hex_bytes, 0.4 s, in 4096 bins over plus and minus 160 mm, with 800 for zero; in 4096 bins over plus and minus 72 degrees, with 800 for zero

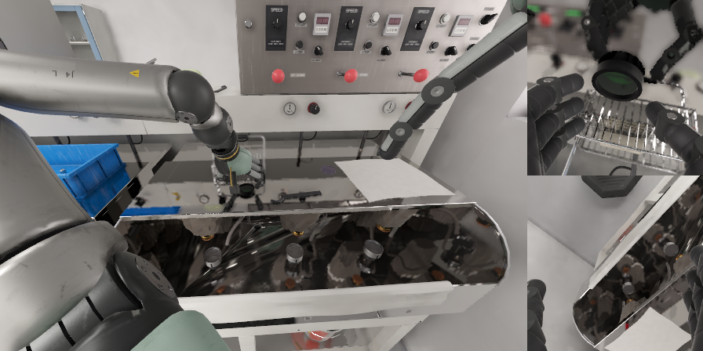R 186 65 126, 0 100 0, -75 0 67, 126, tips 0 -75 145, 23 74 147, 0 74 147, -23 74 147. L -58 311 464, 17 86 48, -98 19 2, 56, tips 0 37 145, 23 -36 146, 0 -36 146, -23 -36 146. Camera 349, 0 54 84, 100 0 0

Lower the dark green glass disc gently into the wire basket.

8047FE7FF80080080000080080080080080080080080080080080080081F8108AB8008008009CB8007B7801800842801800842801800842801
